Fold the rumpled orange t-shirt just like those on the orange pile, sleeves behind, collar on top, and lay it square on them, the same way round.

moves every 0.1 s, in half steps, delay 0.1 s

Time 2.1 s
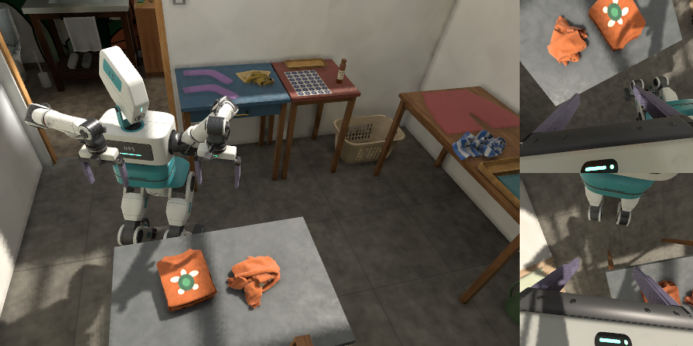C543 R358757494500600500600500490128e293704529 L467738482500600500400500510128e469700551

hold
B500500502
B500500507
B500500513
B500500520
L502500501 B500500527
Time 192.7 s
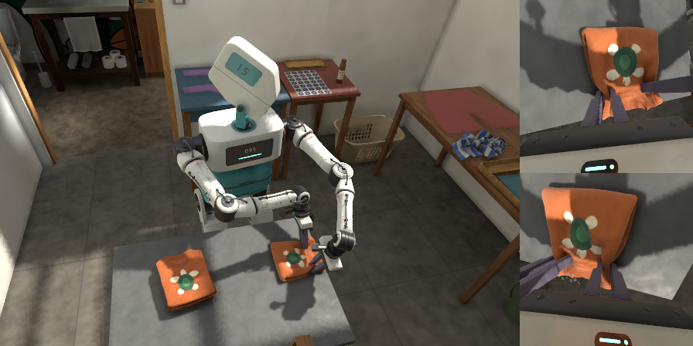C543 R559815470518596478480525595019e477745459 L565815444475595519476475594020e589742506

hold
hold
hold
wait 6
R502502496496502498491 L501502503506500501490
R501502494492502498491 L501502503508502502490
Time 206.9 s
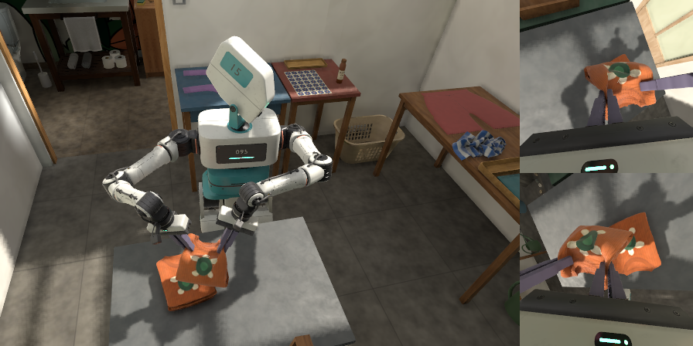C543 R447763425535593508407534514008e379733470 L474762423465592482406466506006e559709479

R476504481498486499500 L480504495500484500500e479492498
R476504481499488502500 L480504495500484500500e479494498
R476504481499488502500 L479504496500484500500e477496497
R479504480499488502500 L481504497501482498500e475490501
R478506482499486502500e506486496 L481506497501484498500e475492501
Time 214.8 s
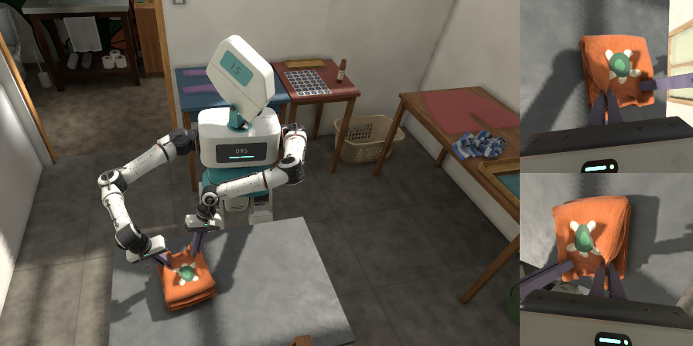C543 R423795429530593521409534477008e369742480 L447794440478592468414466462006e533712477

R497508501 L500510500
R497510501 L501510498500502500500
R497510501 L501510498
R498510499 L501510498502502501500
R498506499
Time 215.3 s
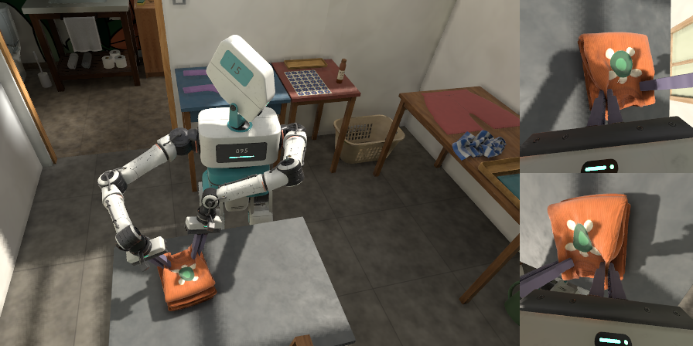C543 R423797429530593521409535477008e368743481 L447797439477592469413466464006e533714477

hold
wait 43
R499502497 L501502498
R500504496 L501504498
R502504496e502494496 L504506497
R502506496499500502510 L504504496500498500510
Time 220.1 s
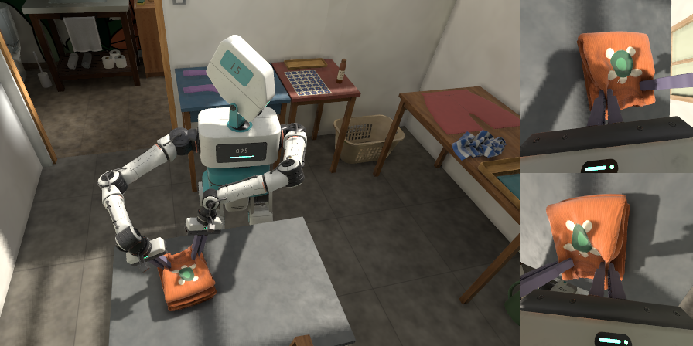C543 R423798429530593521409535477008e369743481 L447798439477592469413466465006e533714477

R499504497499500502508
L501502498
hold
hold
hold
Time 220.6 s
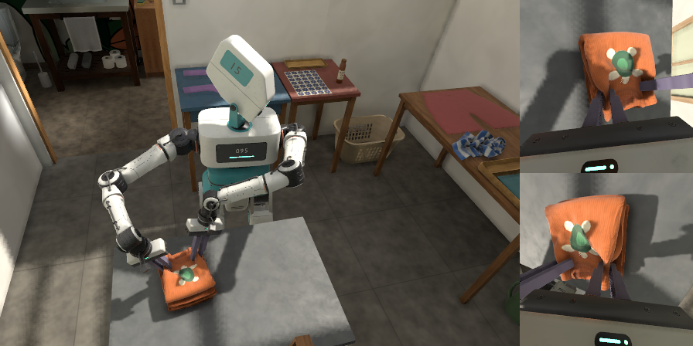C543 R423799428529593521409534477016e369742480 L448798438477592469413466464016e534715477

hold
hold
hold
hold
hold
hold
hold
L500502500
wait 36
R500502500500500500508 L500500500500500500508
R498502499 L504502502501500498500
R495502497498498504516 L505502503502500496516
R490502497498498508500 L507502504503500495500
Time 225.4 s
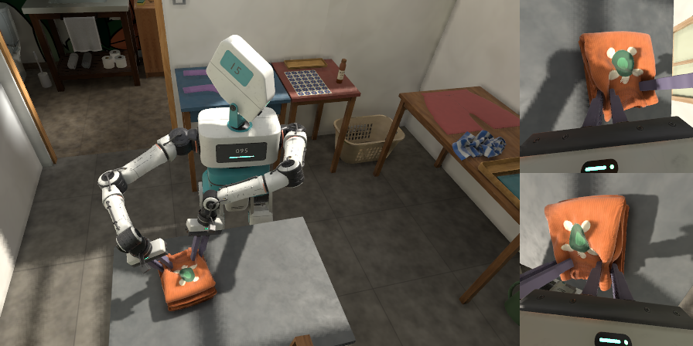C543 R423799428529593521409533476032e369742480 L448799439478593469413467464016e533715477

R490502497498500508508 L509502504504498493524
R490502497496500507500 L510502503504498491500
R490502497496498507508 L507502504504498491508
R490502497498498508500 L509502504504498493500
R490502497498500508508 L509502504501500494508
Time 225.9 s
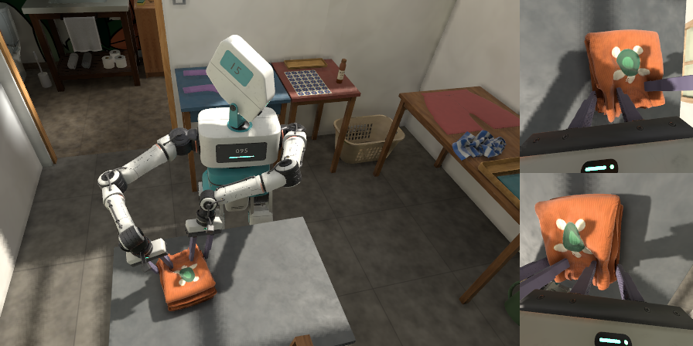C543 R420799427522596519407526474048e369742480 L451799440485595473411475462048e531715477

R491500496498500508500 L509500504501500494500
R492500498499500506500 L509500504504498493500
R492502498497500505500 L510500503
R492502498498498504500 L507502504502498496500
R495500497 L505502503
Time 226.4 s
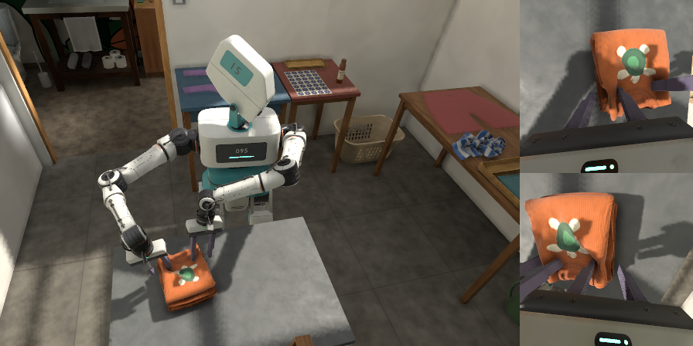C543 R418800427515597517406520473056e369741479 L453799441490596474410480460056e530714477

L502500501501500498500
hold
R500500500 L500500500
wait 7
R498498499
R496496498
R495496497
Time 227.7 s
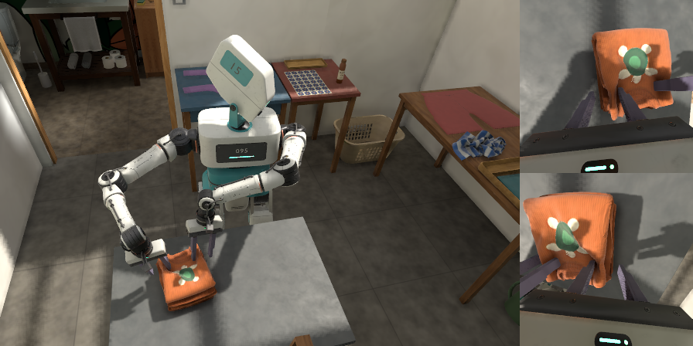C543 R417799426515597517406519473056e369741479 L454799441491596475410481460056e529714477

R493498496
R490498497499502502500
R490500497499504502500
R488500496
R487500494500502500500
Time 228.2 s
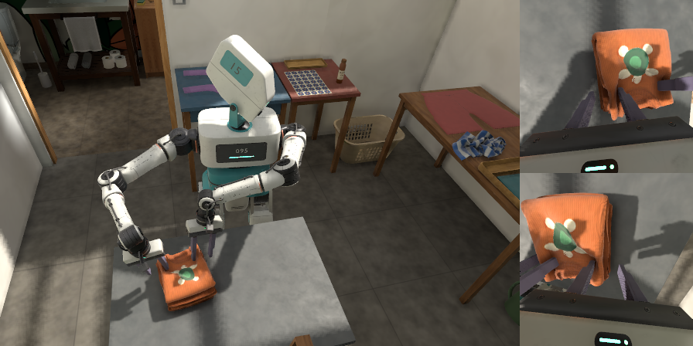C543 R415799425515597517405519474056e369741480 L454799441491596475410481460056e529714477

R486500493499504502500
R483500494
R482500496500502500500
R483502494500504500500
R485502495
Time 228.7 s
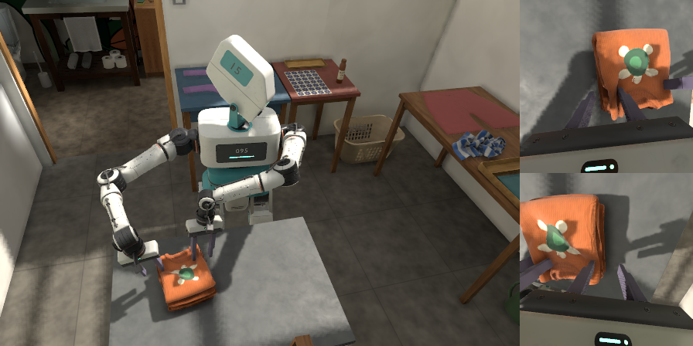C543 R411799424515598516405518476056e368740480 L454799441491596475410481460056e529714477

R485500495499502502500
R485500495501502503500
R485500495502504501500
R489498495500504500500
R488492496
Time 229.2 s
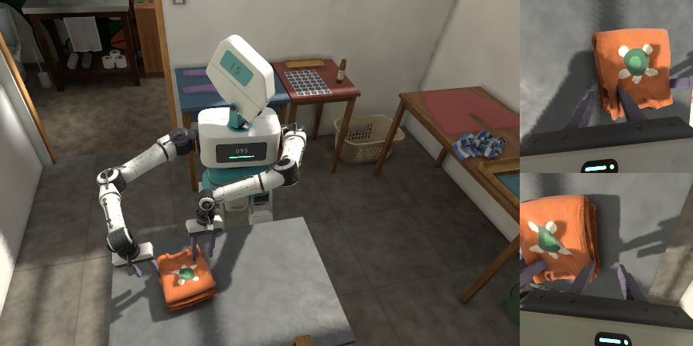C543 R406799422514598516404517480056e368740480 L454799441491596475410481460056e529714477

R488486496500502500500
R488482496500504500500
R491480496500504500500
R490476497500504500500
R491472496
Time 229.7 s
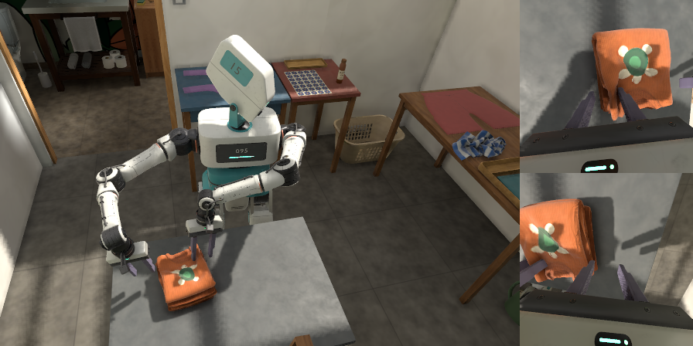C543 R403795421515598515403518483056e368739481 L454799441491596475410481460056e529714477

R490474497500504500500
R496484498
R498494499
R500500500
hold
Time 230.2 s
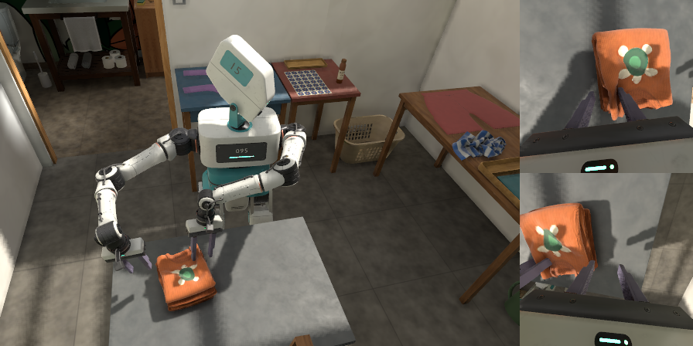C543 R402790421515598515403518485056e367737481 L454799441491596475410481460056e529714477

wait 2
L502496501
L502492501
L500490500
L501490498
L501490498
L500492500
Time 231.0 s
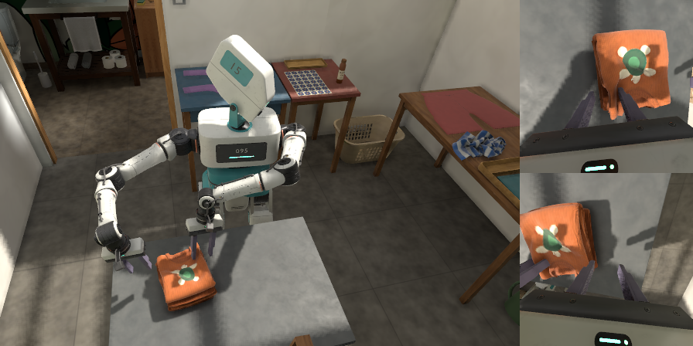C543 R402790421515598515403518485056e367737481 L454797441491596475410481460056e530713477

L500492500
hold
hold
L502500501
L505502503
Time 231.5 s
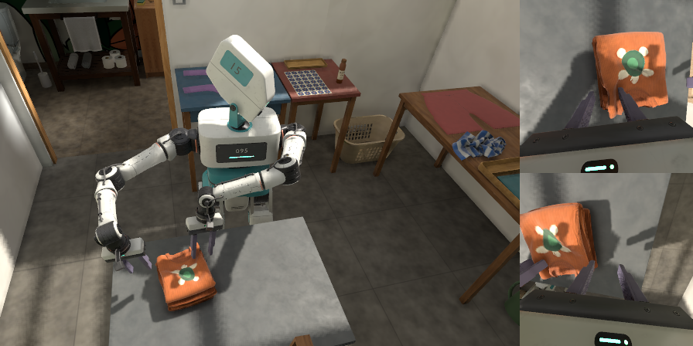C543 R402790421515598515403518485056e367737481 L454796441491596475410481460056e530713478

L511502505499500502500e511488501
L513502504e513490500
L513502504
L513502506
L513502506499500502500
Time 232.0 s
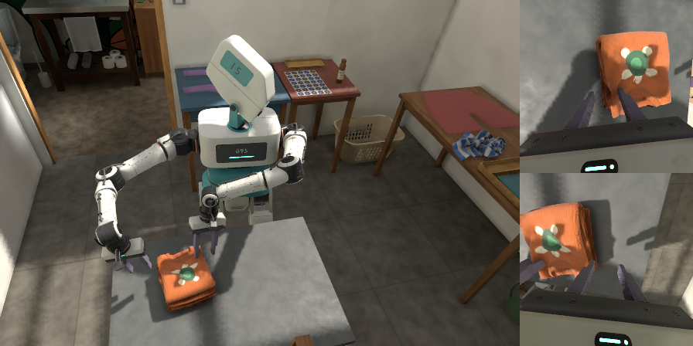C543 R402790421515598515403518485056e367737481 L457796442490596474410480460056e533711477

L513502506
L513502504
L513500504
L513500506499502502500
L515500505
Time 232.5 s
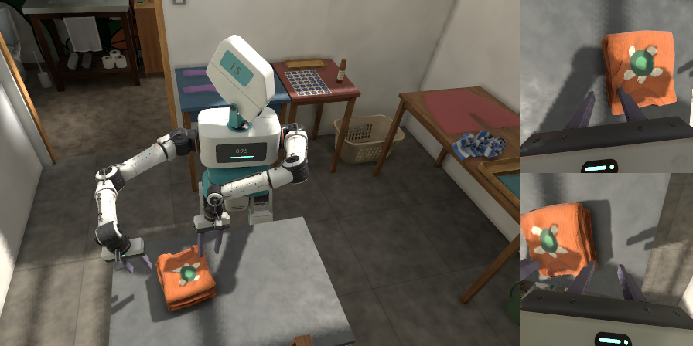C543 R402790421515598515403518485056e367737481 L460797444490596474411479460056e537710477

L515502505
L513500506
L513500506499500502500
L513500504497500505500
L513498504496502507500
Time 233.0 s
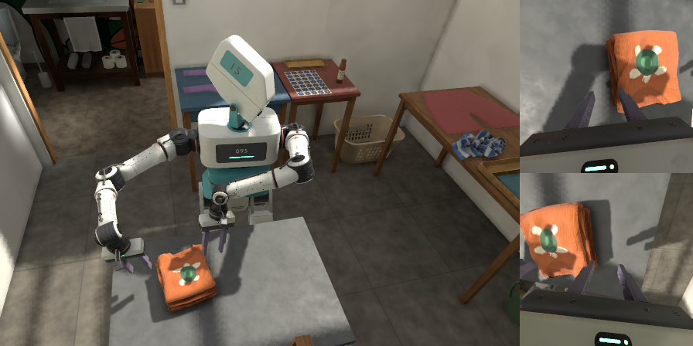C543 R402790421515598515403518485056e367737481 L464797446488596473411478461056e542709477

L513496504496502507500
L512496504497502510500
L513494504497502510500e533490505
L513494506496502507500
L513492506496502507500
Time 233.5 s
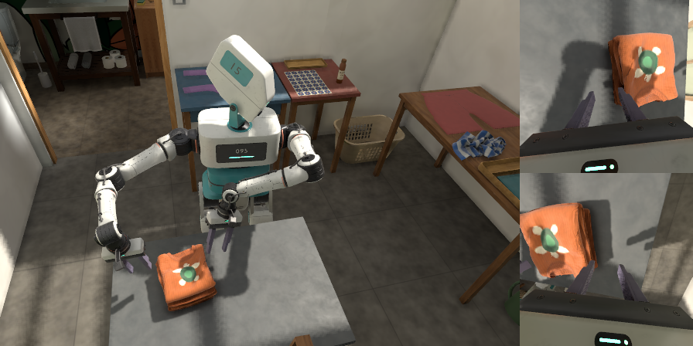C543 R402790421515598515403518485056e367737481 L468796447480593470412469463056e551708478

L513492506496502509500
L513492504496502509500
L512492504496502507500
L507496504497500505500
hold
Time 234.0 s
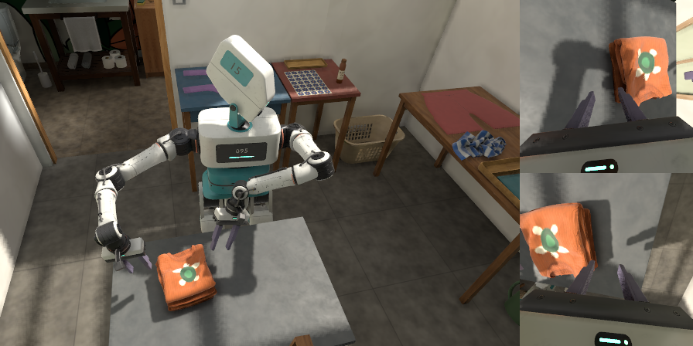C543 R402790421515598515403518485056e367737481 L471793448472590467414461467056e560707480

hold
hold
L496500500500502509497
L493500501498504517496
L494502499497504519500
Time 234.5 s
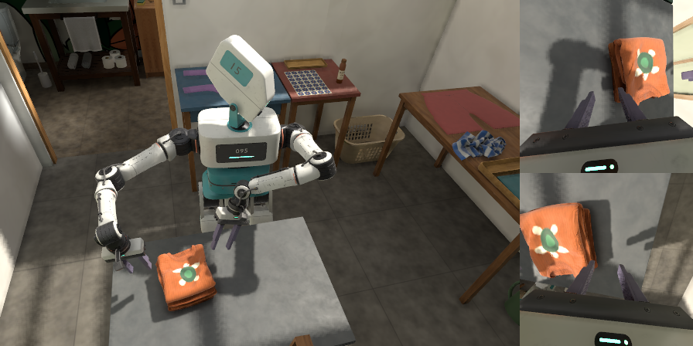C543 R402790421515598515403518485056e367737481 L471793448468589466416457467056e562707480

L491504500499504520500
L490504502499504520500
L491504500496504521496
L491504500496502521500
L491504500499502520500e526528506
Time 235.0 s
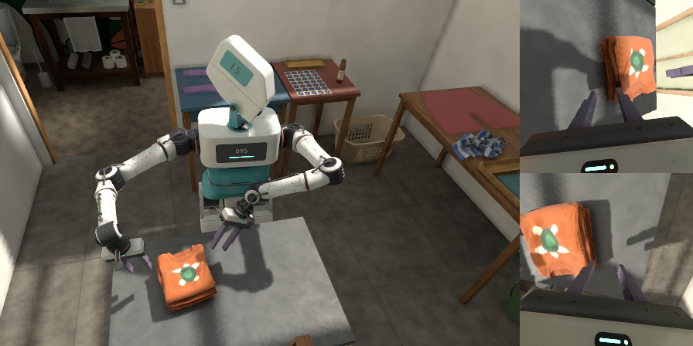C543 R402790421515598515403518485056e367737481 L468794448451580465424441472048e572715481

L491504500499504520500
L491504500496504521496
L491504500496504521500
L491502500497504519500
L491502500497504519500
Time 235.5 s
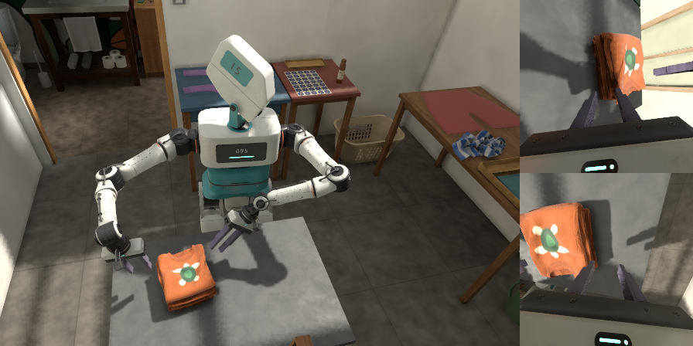C543 R402790421515598515403518485056e367737481 L466795448436568466436427475044e580726484

L493500501498502521496
L493500501498502521500
L493500501497504519500
hold
hold
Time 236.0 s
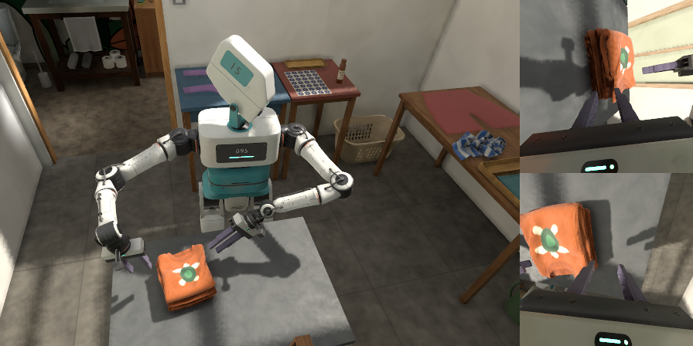C543 R402790421515598515403518485056e367737481 L464795449423554467450416479040e586738488

hold
hold
L493498496499500502500
L483498494500500504497
L481498493
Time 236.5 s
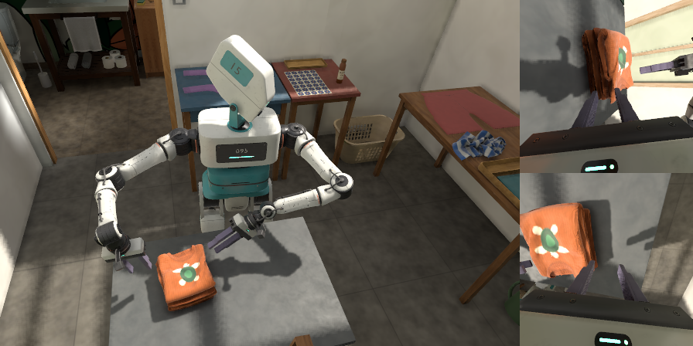C543 R402790421515598515403518485056e367737481 L463795448422553466452415479040e586739488

L481498493499500502500
L484498492
L484498492499500502500
L483498494
L485498495499500502500
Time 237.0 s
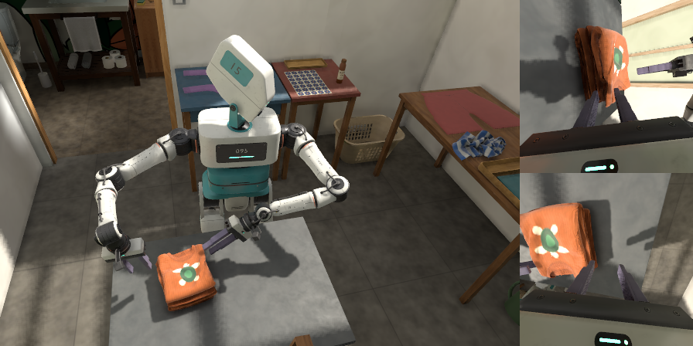C543 R402790421515598515403518485056e367737481 L458795446421551467453414480037e582741486

L486500493e489504495
L486500493e486502493
L487500494e487502494
L487500494e489502495
L487500496e487502494
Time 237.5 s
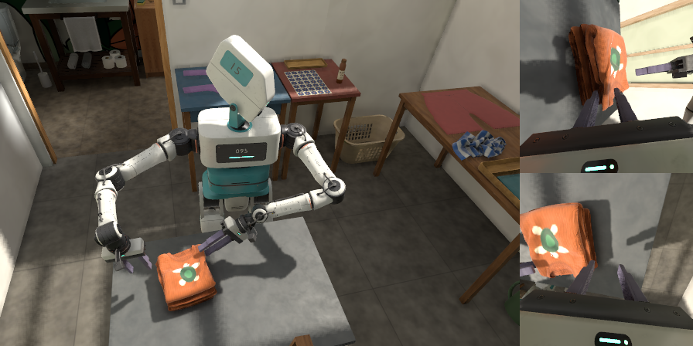C543 R402790421515598515403518485056e367737481 L454795444420550466454414480037e579742484

Re499494502 L488502496e489502495
L489502495e491500496
L490502497e493500496
L494502499e495500497
Le498500499
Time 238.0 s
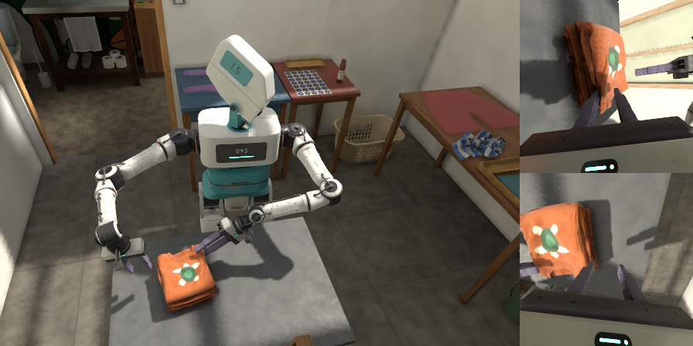C543 R402790421515598515403518485056e367737481 L451795443420550466454414480037e575742483

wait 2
L501496498500500500491
L501494498500500500483
L502496501
L502498501500500500477
L502498501
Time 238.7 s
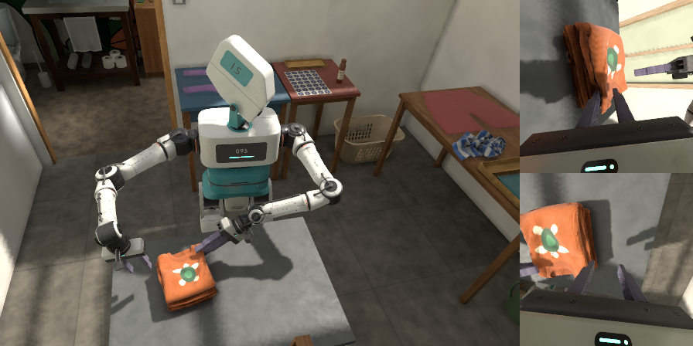C543 R402790421515598515403518485056e367737481 L451794443420550466454414480021e575742482

L502498501500500500493
L502498501500500500493
L502500501500500500495
hold
hold
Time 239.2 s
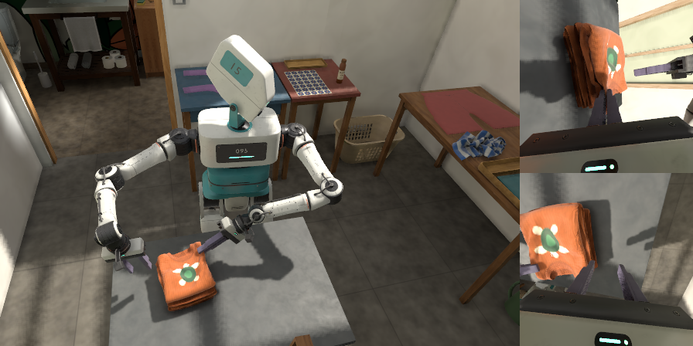C543 R402790421515598515403518485056e367737481 L451794443420550466454414480004e576741483

L502500501
hold
hold
L500498500
L500494500
L498490499
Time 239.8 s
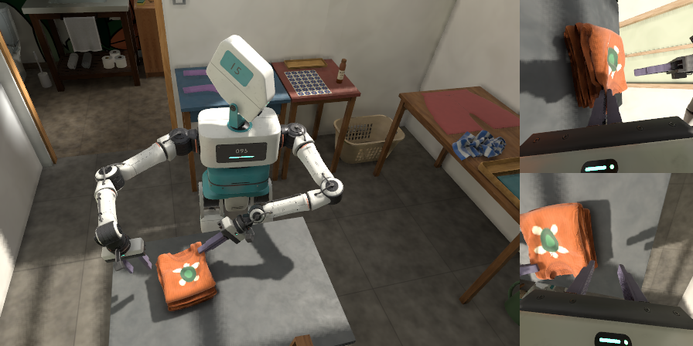C543 R402790421515598515403518485056e367737481 L452794443420550466454414480004e576741483

L498490499
L496488498502500496500
L496488498
L496490498501500494500
L498492499
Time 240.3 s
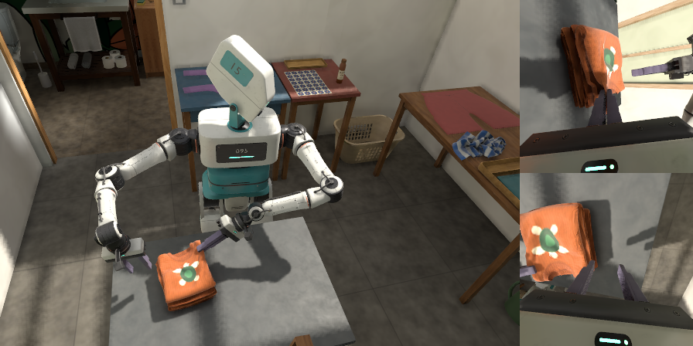C543 R402790421515598515403518485056e367737481 L451791443421552467453414479004e575737482

L498494499502500496500
hold
L500498500
hold
hold
L498504499
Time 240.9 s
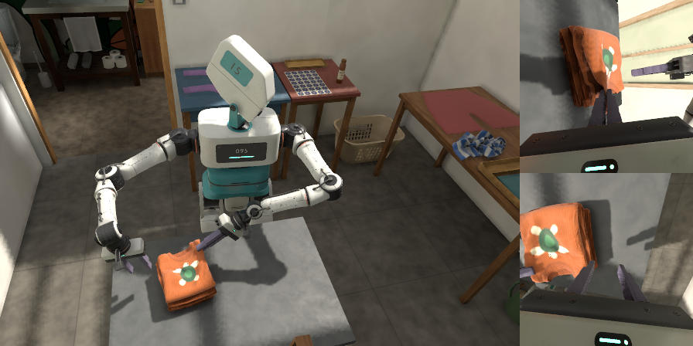C543 R402790421515598515403518485056e367737481 L450789443423554467450416479004e574733481

L498510499499500502500
L496516498498500504500
L497518496497500505500
L497520496497500505500
L497520496e498528504
